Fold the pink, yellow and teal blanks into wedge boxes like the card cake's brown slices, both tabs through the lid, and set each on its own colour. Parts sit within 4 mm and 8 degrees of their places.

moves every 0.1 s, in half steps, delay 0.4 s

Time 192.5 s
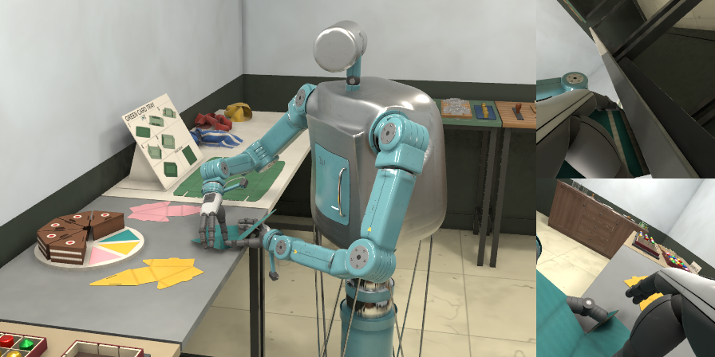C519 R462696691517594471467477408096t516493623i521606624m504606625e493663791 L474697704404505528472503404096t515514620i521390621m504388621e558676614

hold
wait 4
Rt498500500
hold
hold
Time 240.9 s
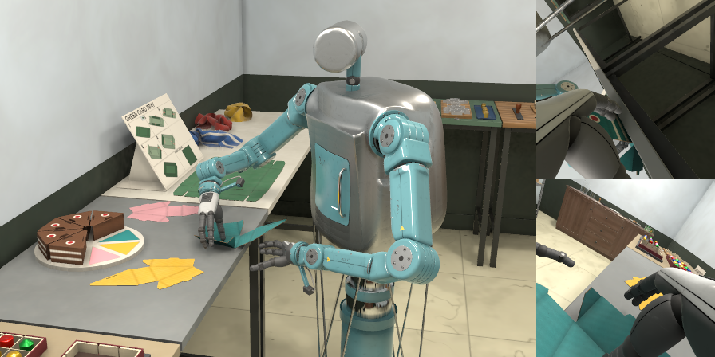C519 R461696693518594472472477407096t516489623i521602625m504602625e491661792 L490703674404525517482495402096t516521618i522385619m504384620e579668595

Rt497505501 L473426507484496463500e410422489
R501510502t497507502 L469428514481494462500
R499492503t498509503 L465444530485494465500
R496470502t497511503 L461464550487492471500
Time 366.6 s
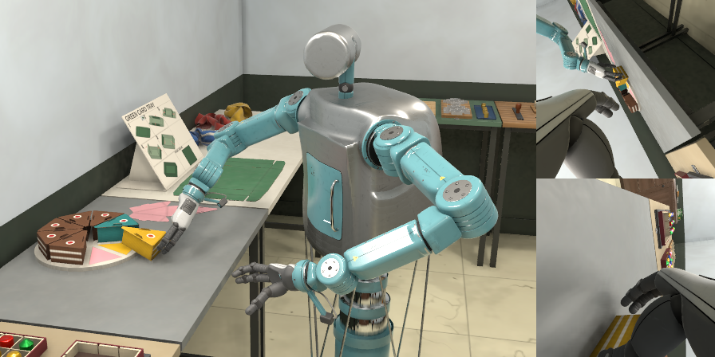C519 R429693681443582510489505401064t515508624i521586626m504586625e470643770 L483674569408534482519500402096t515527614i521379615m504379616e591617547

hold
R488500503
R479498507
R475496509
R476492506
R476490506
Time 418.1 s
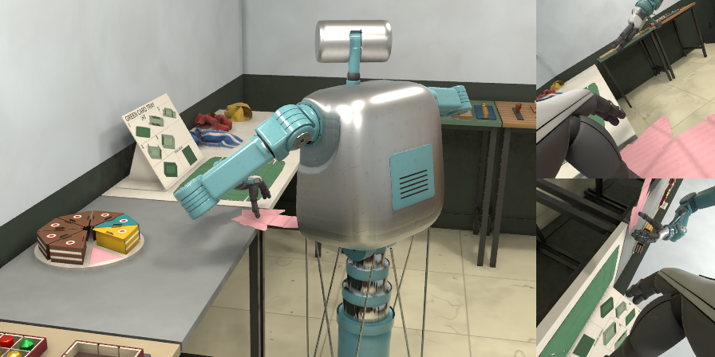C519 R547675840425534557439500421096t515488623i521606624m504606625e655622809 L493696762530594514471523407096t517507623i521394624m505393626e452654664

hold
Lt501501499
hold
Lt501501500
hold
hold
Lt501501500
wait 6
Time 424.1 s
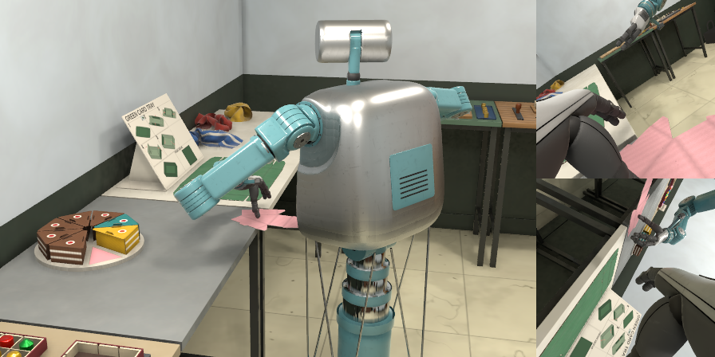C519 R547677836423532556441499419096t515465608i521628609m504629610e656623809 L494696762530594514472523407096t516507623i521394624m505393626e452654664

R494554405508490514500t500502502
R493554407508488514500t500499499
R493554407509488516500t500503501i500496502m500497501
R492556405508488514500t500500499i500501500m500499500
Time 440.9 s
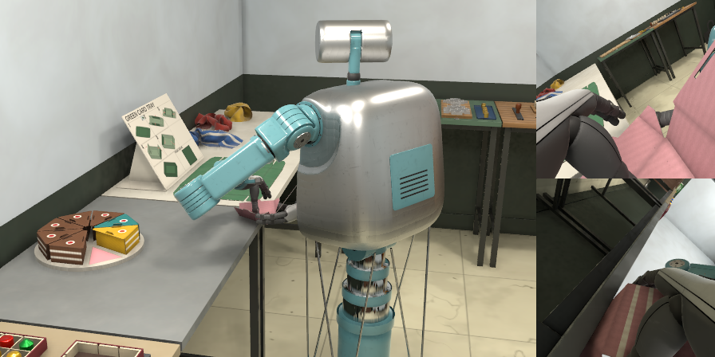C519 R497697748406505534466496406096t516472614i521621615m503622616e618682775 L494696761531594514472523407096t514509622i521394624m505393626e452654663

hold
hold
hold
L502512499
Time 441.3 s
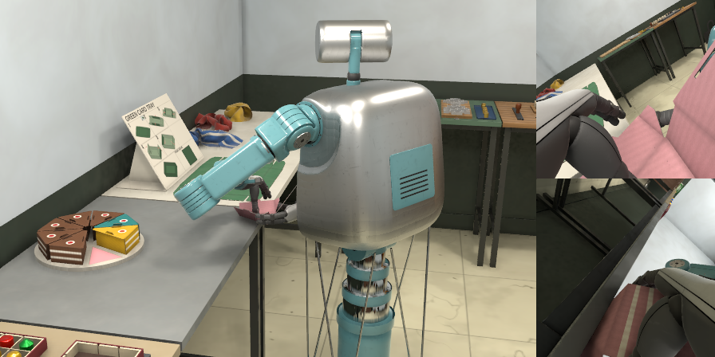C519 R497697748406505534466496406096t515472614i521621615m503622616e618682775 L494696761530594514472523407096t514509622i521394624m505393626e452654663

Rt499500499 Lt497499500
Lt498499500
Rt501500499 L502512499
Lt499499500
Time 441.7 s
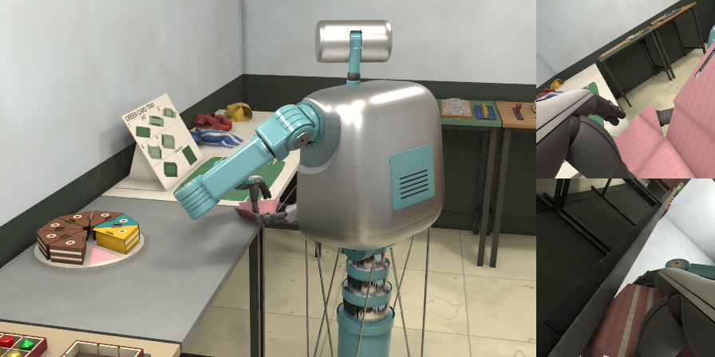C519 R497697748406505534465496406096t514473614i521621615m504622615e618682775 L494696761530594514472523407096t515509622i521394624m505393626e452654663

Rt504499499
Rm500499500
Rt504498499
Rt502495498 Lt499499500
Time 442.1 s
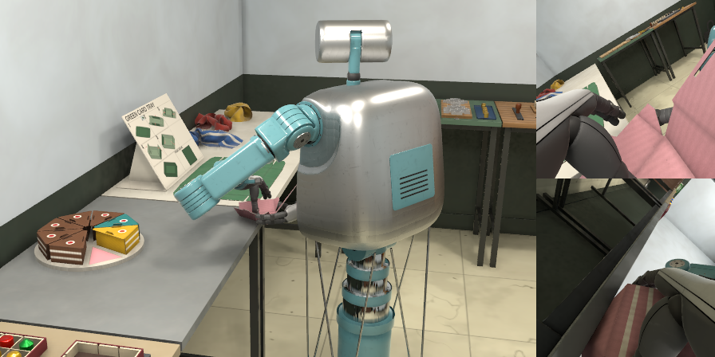C519 R497697749406505534466496406096t511474614i521621615m504622615e618682775 L494696761530594514472523407096t514508622i521394624m505393626e452654663

Rm501499501
Rt500496497 Lt500499500
Rt499498498 Lt500499501
hold
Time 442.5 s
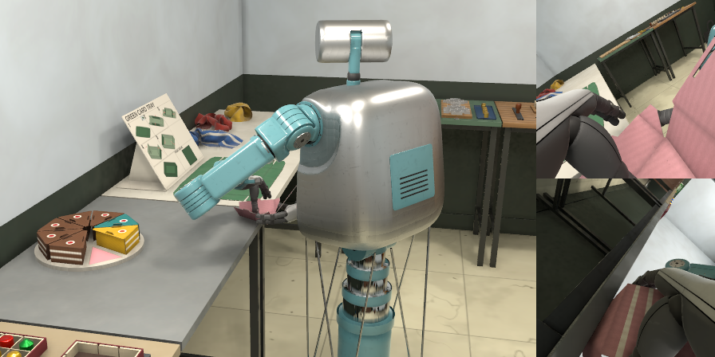C519 R497697749406505534465497406096t516476615i521621615m504621615e618682775 L494696761530594514472523407096t515508622i521394624m505393626e452654663

Rt498500500i500497502
Rt499504503i500495503m500498501
Rt499508505i500492503m500496501 L503514497t500499500
Rt499510506i500493503
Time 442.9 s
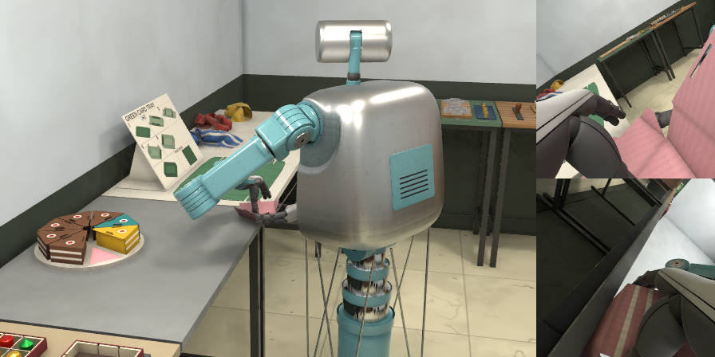C519 R497697749406505534466496406096t517468611i521621615m504622616e618682775 L494696761530594514472523407096t515509622i521394624m505393626e452654663

Rt499507504i500496501 L503512497t501499500
Rt500503502i500501500
Ri500501500
Rt500499499i500502499m499500500
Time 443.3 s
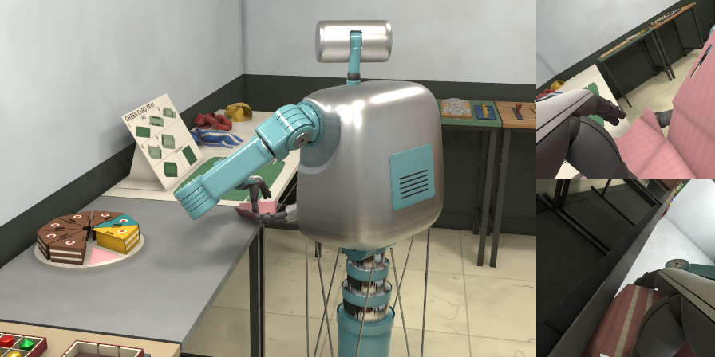C519 R497697749406505534466496406096t516470613i521615618m504620616e618682775 L494696761530594514472523407096t515509623i521394624m505393626e452654663

Rt499498498i500502499
Rt498497498
hold
Ri500501500
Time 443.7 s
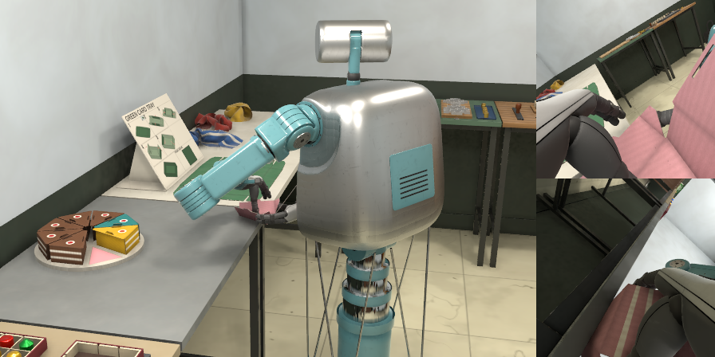C519 R497697749406505534465497406096t517473615i521614619m504619616e618682775 L494696761530594514472523407096t515508622i521394624m505393626e452654663

Rt499499499m500500501
Rm500501500 Lt502499500
Ri500501499
Rt500501501
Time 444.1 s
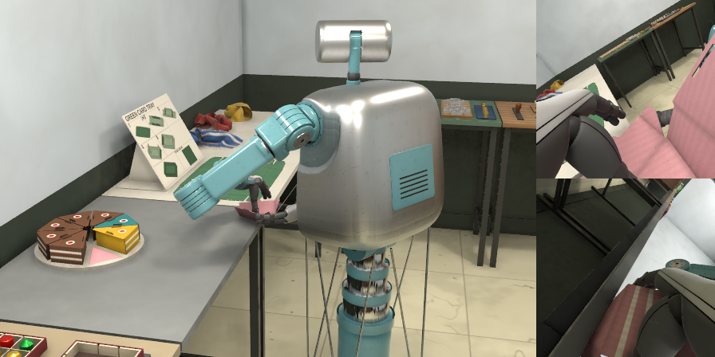C519 R497697749406505534465497406096t516470613i521616618m504619616e618682775 L494696761530594514472523407096t515508622i521394624m505393626e452654663

Rt499503502i500499500m500499500 L504512498
Rt499505503i500498501m500498501
hold
Ri500498501 Lt501499501
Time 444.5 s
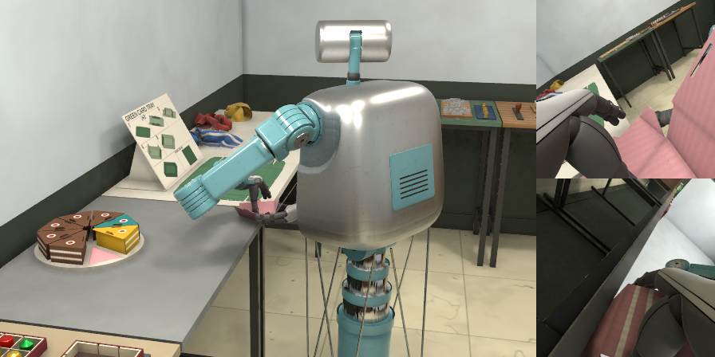C519 R497697749406505534466497406096t516468611i521617617m504620617e618682775 L494696761530594514472523407096t515508622i521394624m505393626e452654663

Rt499500500i500500501
Rt499499499i500501500
Rt499498499
hold
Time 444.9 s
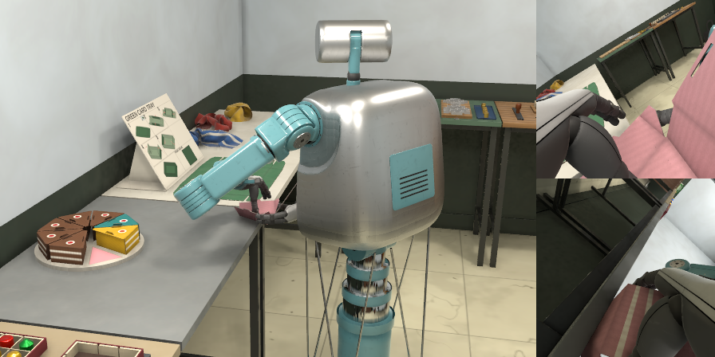C519 R497697749406505534466497406096t516472614i521615618m504619617e618682775 L494696761530594514472523407096t516508622i521394624m505393626e452654663

Ri500501499m500500501
hold
hold
Rt499499500
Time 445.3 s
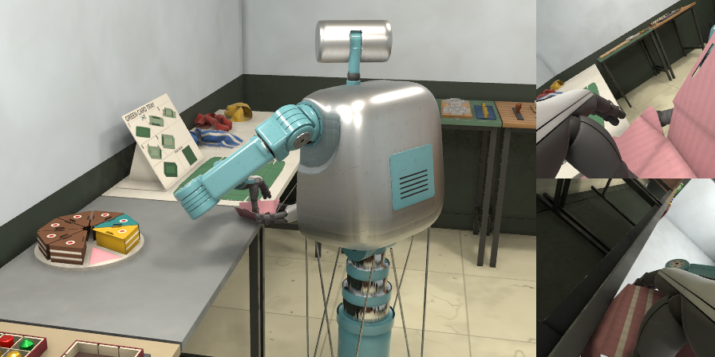C519 R497697749406505534466496406096t516471613i521616618m504619617e618682775 L494696761530594514472523407096t516509623i521394624m505393626e452654663

Rm500500499
hold
hold
hold
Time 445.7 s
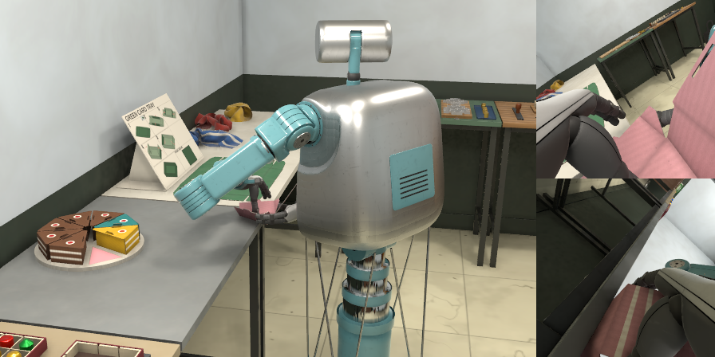C519 R497697748406505534466496406096t516470613i521617617m504620618e618682775 L494696761530594514472523407096t516509623i521394624m505393626e452654663

Rt499501500
Rm500499500
Rm500499501
hold
R500500500500500500500
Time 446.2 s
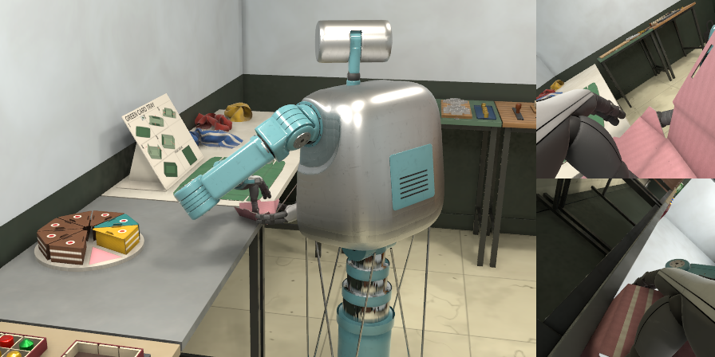C519 R497697749406505534465496406096t517469613i521617617m504620617e618682775 L494696761530594514472523407096t516509623i521394624m505393626e452654663

hold
hold
R497500499
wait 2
Lt502499500
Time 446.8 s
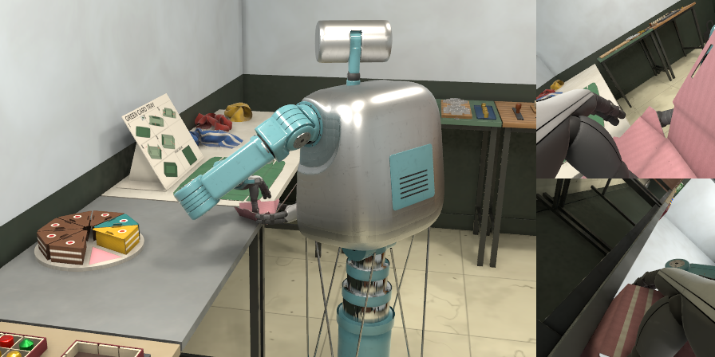C519 R497697749406505534465496406096t517470613i521617617m504620617e618682775 L494696761530594514472523407096t516509623i521394624m505393626e452654663

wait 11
Lt501499500
hold
hold
hold
Rt498502501i500499501
R499498498500498500500t499505502i500497501m500498500
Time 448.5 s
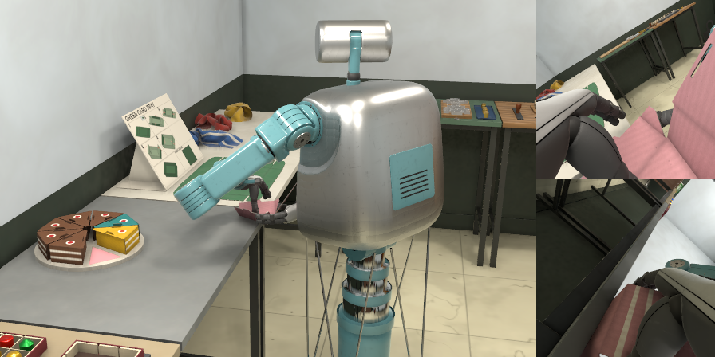C519 R497697748406505534465496406096t517470613i521617617m504620617e618682775 L494696761530594514472523407096t516509622i521394624m505393626e452654663

Rt499505503i500496502m500497501
R501498497
R503498497m500497501
R506500498t499504502i500497502m500496502
Rt499505502i500496502
Rt499506502i500495502m500496502
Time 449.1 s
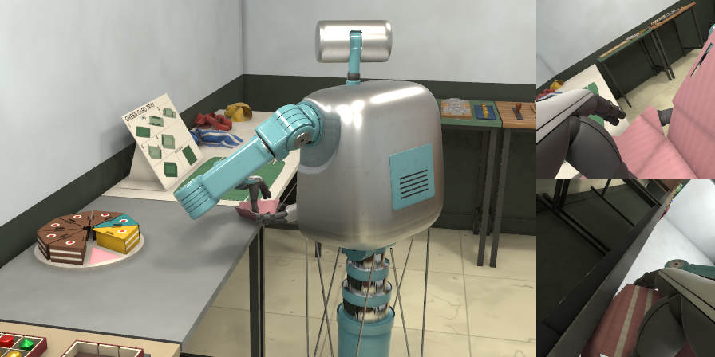C519 R497697748406505534466496406096t516474615i521614619m504618618e618682775 L494696761530594514472523407096t516509622i521394624m505393626e452654663

Rt499506503i500495502m500495502
Rt499506503i500495502 L504508498
R490500502t499507503i500495502m499495502 L496508500
R481500506t499508503i500494503 L486508504
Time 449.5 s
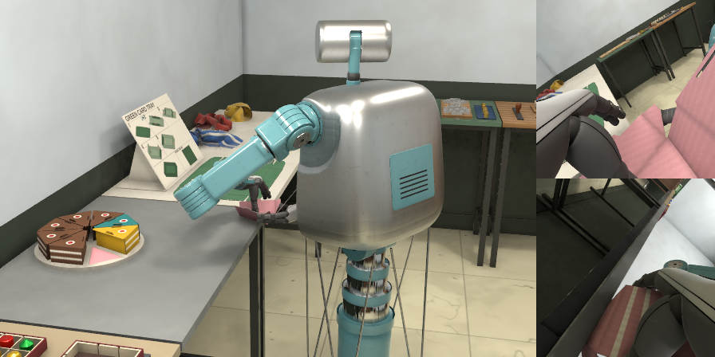C519 R498697748406505534466496406096t517477617i521610621m504615619e619682775 L494696761530594514472523407096t516509622i521394624m505393626e452654663

R472500510t499508503i500494503m500496502 L475508509
R466500512t499508503i500491503m500496502 L470508511
R463500516t499508502i500489503m500495502 L466508512t499499500
R461500517t500509502i499487504m500495502 L464508513
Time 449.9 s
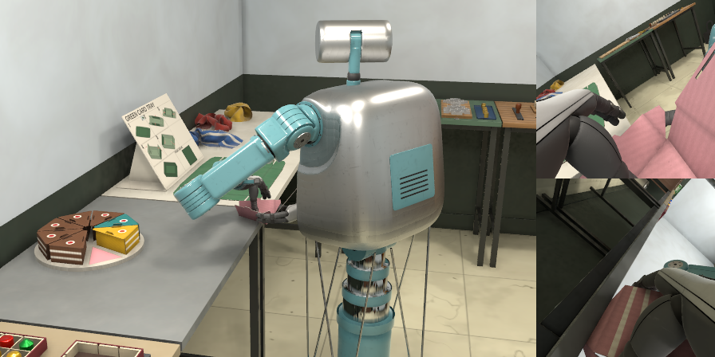C519 R497697748406505533466496406096t516481619i521606622m504611621e618682775 L493696761530594514472523407096t516508622i521394624m505393626e452654663

R463500514t500513503i499486504m500492503 L468508512
R466502512t499509503 L472508510
R478502510t499505503i500489503m500497501 L483508505
Rt499504502i500491502m500501500
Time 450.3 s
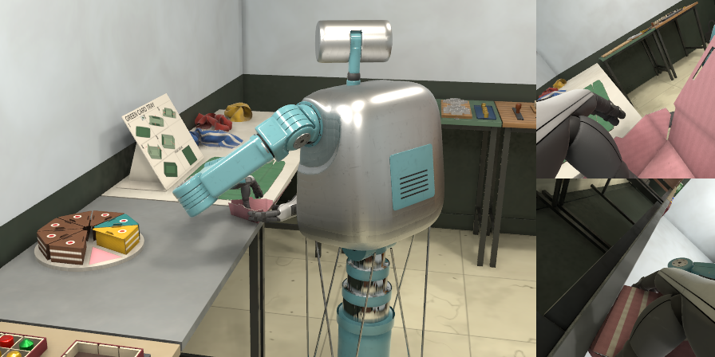C519 R490697750406505533466496406096t516488622i521603624m504605624e612682777 L486696764531594514472523407096t517508622i521394624m505393626e451652665

Rt499505502i500494502m500503500 L502508499
R497500503t500506502i500495502 Lt499500500
Rt500504502i500496502m500502500
Rt499503501
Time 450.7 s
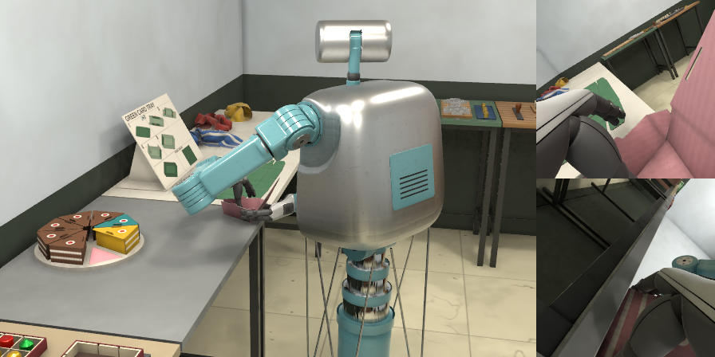C519 R485697752406505533467496406096t516486622i521603625m504599626e606682779 L481696766531594514472523407096t516507622i521394624m505393626e450652666

Ri500493502m500501499
hold
Ri500495502m500501500
Rt499504501
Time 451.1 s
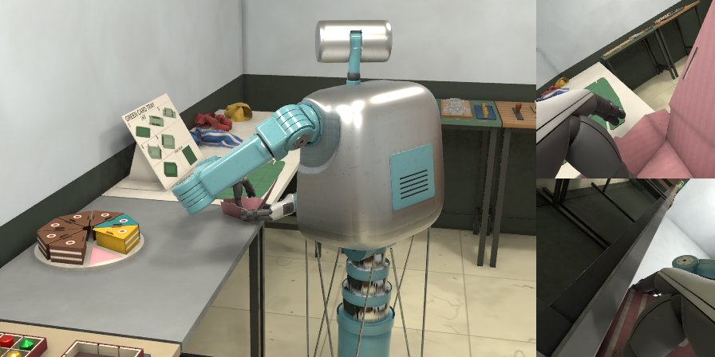C519 R485697752406505533466496406096t516482621i521607624m504602626e606682779 L481696766530594514472523407096t516507622i521394624m505393626e450652666

Ri499496501m500501500
hold
hold
hold
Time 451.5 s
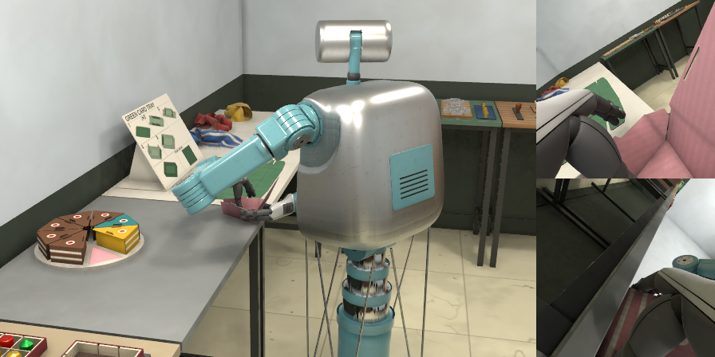C519 R485697752406505533466496406096t516483621i522606624m504603625e606682779 L481696766530594514472523407096t516507622i521394624m505393626e450652666

hold
hold
hold
hold
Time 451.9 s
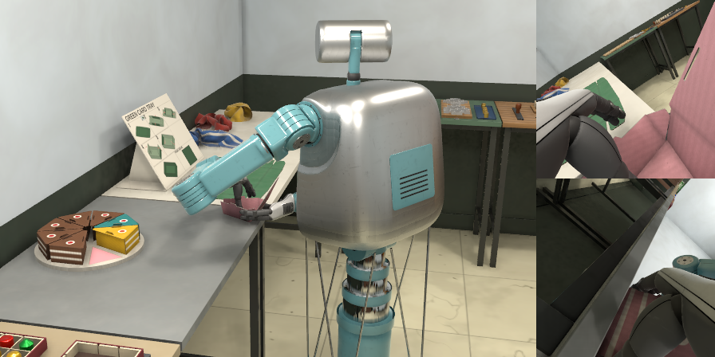C519 R485697752406505534466496406096t516485622i521605624m504604625e606682779 L481696766530594514472523407096t516507622i521394624m505393626e450652666

hold
hold
hold
hold
hold
hold
hold
hold
hold
hold
Lt500500501
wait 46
Lt499500499
hold
hold
hold
hold
hold
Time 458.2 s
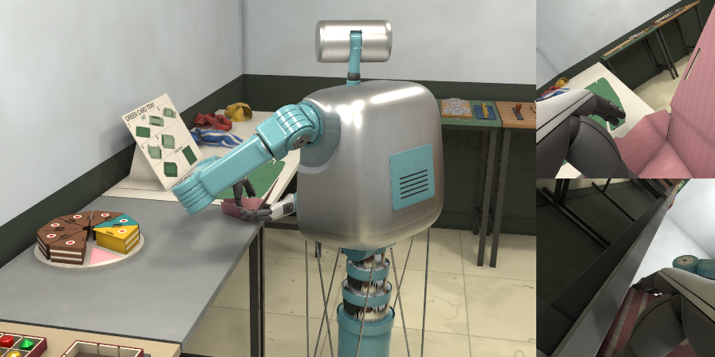C519 R485697752406505534466496406096t516485622i521605624m504604625e606682779 L481696766530594514472523407096t516507623i521394624m505393626e450652666

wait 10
Lt500500501
hold
hold
hold
R515502494t499501500i500498501 Lt500497500i500504501m500504499
R534506488t500501500i500499500
R551510482t500499499i500501499m500501500 Lt499497501i500503501
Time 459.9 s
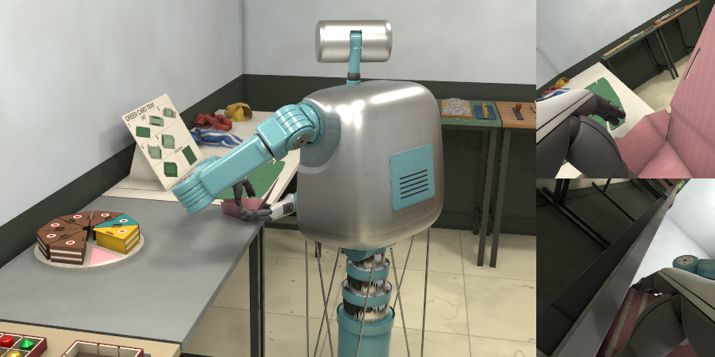C519 R485697752406505534466496406096t516485622i521605624m504604625e606682779 L481696766530594514472523407096t516507623i521394624m505393626e450652666

R559514481501500497500t500498499i500503498m500502500
R568526481502498495500t500497498i500504498m500503500
R574536490503498492500t499493497i500509496m500511495 Lt499497500
R567528523503498486500t499495498
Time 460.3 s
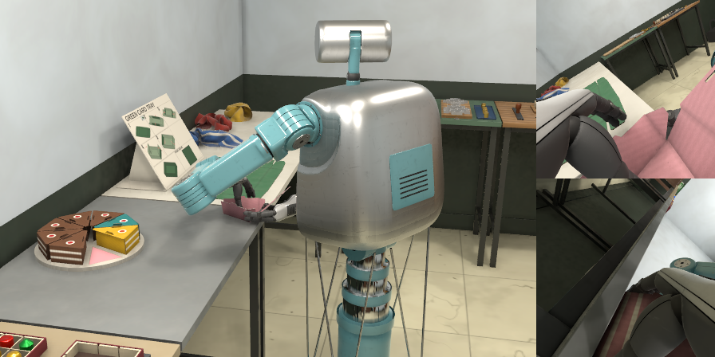C519 R489697751406505534466496406096t517485621i521604624m504604625e609683778 L481696766530594514472523407094t516506623i521398625m505397625e450652666

R552512565501496482500t499497498 Lt498498500
R539498590500494480500
R531494596498496481500i500501499
R529492597498496481500
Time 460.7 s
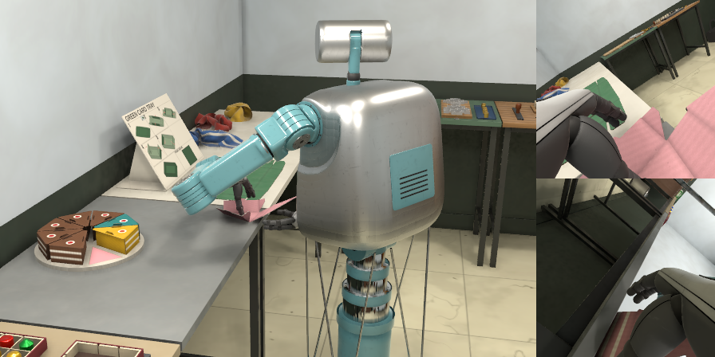C519 R504703748406509533467499406096t516480619i521611621m504611623e622681776 L481696766530594514472523407094t516506623i521398625m505398625e450652666

R525488594500494480500
R515470579500496474500
R499452559496500467500
R485436535497504462500e448406577
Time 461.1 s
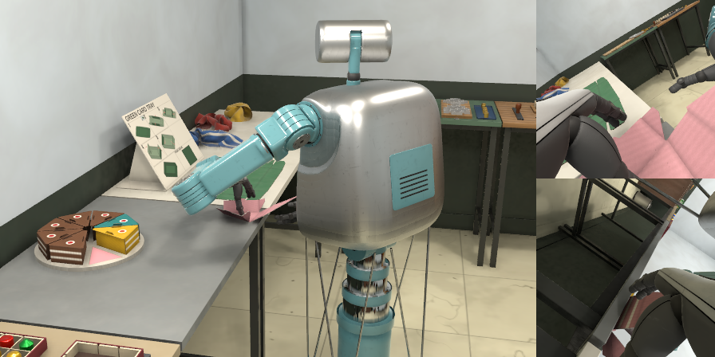C519 R512703764407520530470504405096t515479618i521614619m504616620e628670795 L481696766530594514472523407094t516506623i521398625m505398625e450652666

R475428517498504460500e434410564
R470426506497504458500e421412554 Lt498498500
R464430503497504458500 L502504499
R451450487497506462500 L500484500
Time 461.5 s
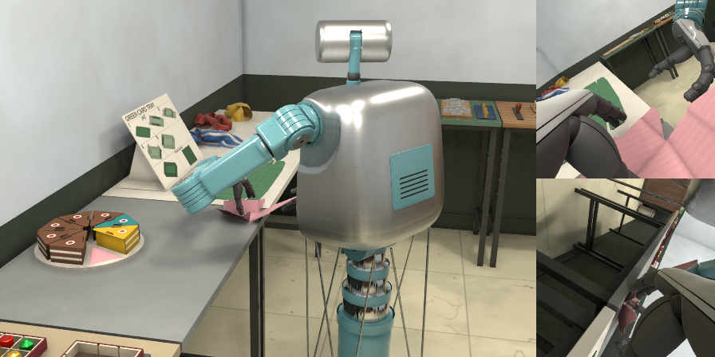C519 R515696781413541528473509404096t515479618i521615619m504616620e625650816 L481696766530594514472523407093t516506623i521398625m505398625e450652666

R438468472495508469500 L496460502
R431480462495510474500 L490436502501502497500t500502501
R430486460497512477500 L481430502496500495500t501504501
R432494460499510477500 L460454498482498484500
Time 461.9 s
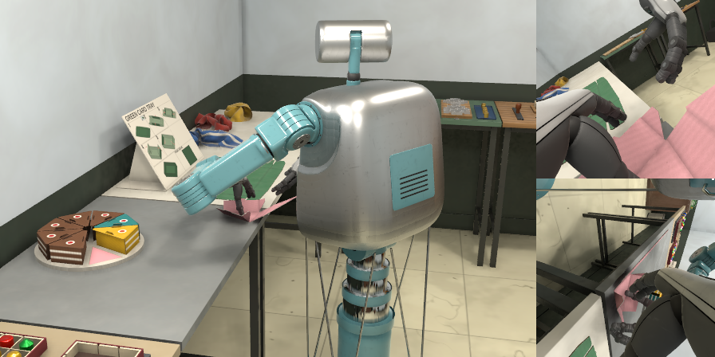C519 R509683782430565530473515405096t515479618i521615619m504616620e609632827 L481696765531594514472523407092t515505623i521398625m505398625e450652666

R436502462497510477500 L440486491468498472500
R451522473497508482500 L428506490462500468500
R471542489496504486500 L431516491462500467500
R486550497496502491500 L444532492465500465500
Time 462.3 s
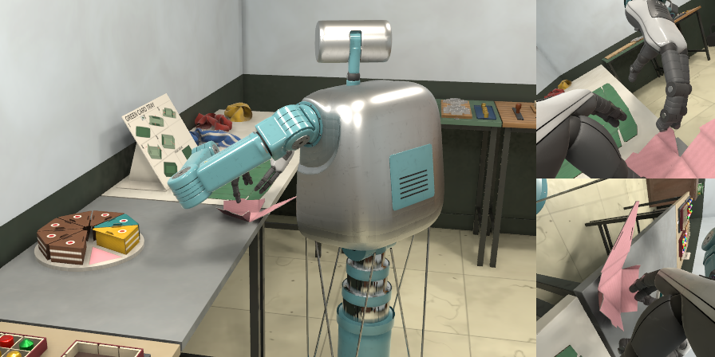C519 R495680774447578533470518407096t515479618i521615619m504616620e585627825 L478683766533594512473522406095t514508624i521398625m505397625e448647666

R492544501498502494500 L460548493470500465500
R496526502498502496500 L477556497478500470500
L491552500488500477500
L499534498494500487500
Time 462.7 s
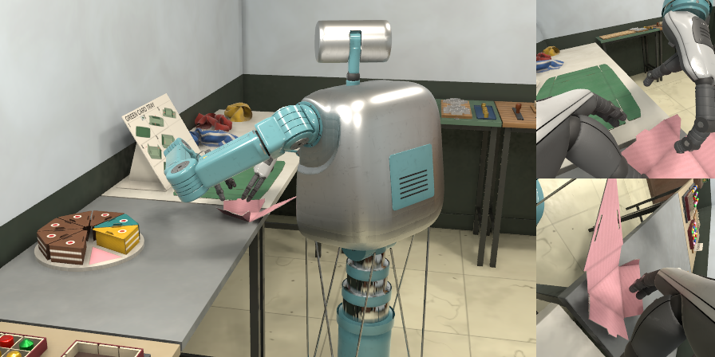C519 R487684770459585533468521408096t515479618i521615619m504616620e569627819 L466684763552585491476505403096t515508624i521398625m505397625e446646674

hold
L500502500
hold
R500504500 Lt500497500i500503500m499504500
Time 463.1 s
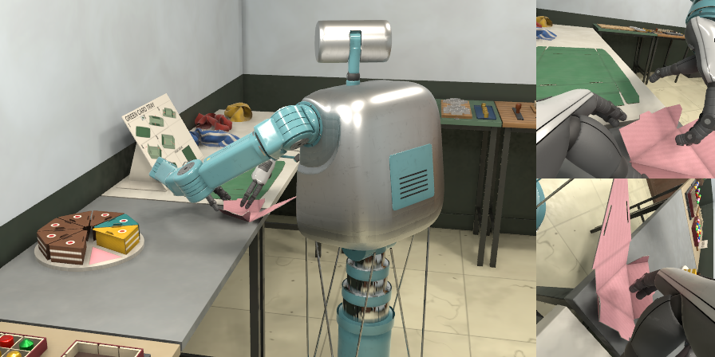C519 R486690770462586533467520408096t515479618i521615619m504616620e567630817 L461695761571567478475495403096t515508624i521398625m505397625e449650685

R500520500 L496498502499498503500t500492500i500509500m499510500
R500534500 L495498504t500488500i500512500m500513501
R500534500 L501504502t500489500i500511500m500513501
R500526500 L506510498498500501500t500489500i500511500m500512500
L507508495t500488500i500511500m500512500
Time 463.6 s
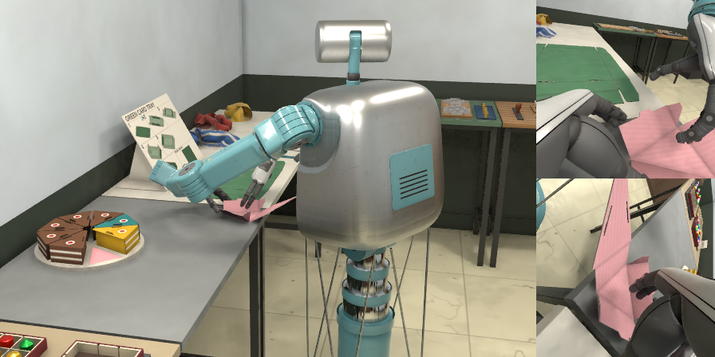C519 R486690770462586533467520408096t515479618i521615619m504616620e567630817 L461695761571566478475495403096t515508624i521398625m505398625e450651686

Lt500488500i500511500m500512500
L504500498t500489500i500511500m500512500
Ri503499501 Lt500490500i500511500m500505500
L502500499t500491500i500506500m500506500
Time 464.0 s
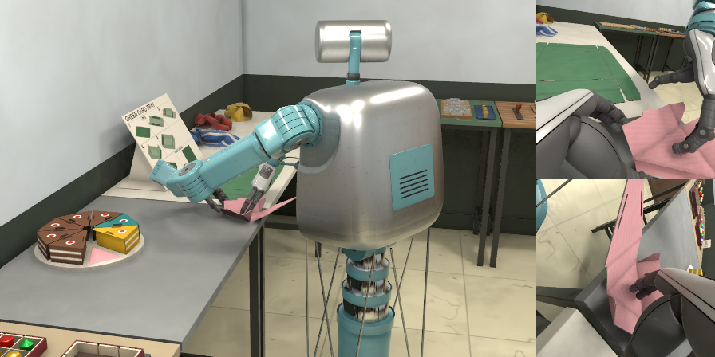C519 R486697770462586532467520408096t515479618i520615618m504616620e568634816 L461696761571567478476493403067t515495625i521412626m504414626e450651686

Lt501501500i500501500m500501500
Ri503499501 L502500499t501499499i500501499m500502499
Ri504499501
Lt500496499i500504499m500503499
